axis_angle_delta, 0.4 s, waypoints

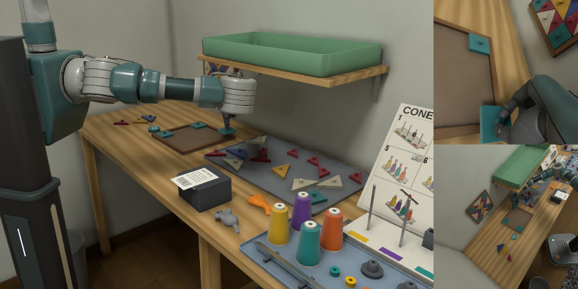R 586 -351 64, 1 0 -100, 93 36 1, 2, tips 15 33 124, 16 56 125, 7 45 63, -10 43 56, -22 42 50. Base. Camera -732 -727 558, 88 28 -39, 29 -96 -3

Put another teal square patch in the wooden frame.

position: 1.2 3.0 -0.1; rotation: 0.00 -0.03 1.00 6.4; gripper: 0.0; thumb: 0.1 0.9 -0.3; index: 0.1 -0.8 -0.3; middle: 0.0 0.0 0.1; ring: 0.0 0.0 0.0; little: 0.0 0.0 0.0
base: 0.0 0.0 0.0
